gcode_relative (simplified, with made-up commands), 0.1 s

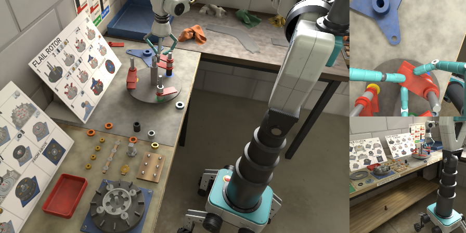R 562 -194 894, 3 0 -100, -99 12 -3, 25, tips 0 -12 160, 22 5 166, -22 5 166. Base. Camera 112 736 1624, 24 -64 -73, -91 -41 5

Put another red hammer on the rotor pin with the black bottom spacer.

G91 G1 X0.0 Y0.0 Z0.0 A0.0 B0.0 C0.0 S26.2
M100 (thumb) 0.0 -8.1 3.0
M100 (index) 9.0 4.6 4.0
M100 (middle) -9.0 5.7 4.0
